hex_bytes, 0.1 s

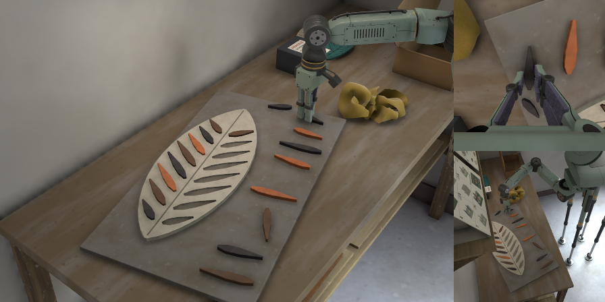R 235 881 1331, 0 100 0, -63 0 -78, 18. Base. Camera 917, 0 61 79, 100 -1 0

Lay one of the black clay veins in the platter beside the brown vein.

7FF8017A8800800800E33800800800
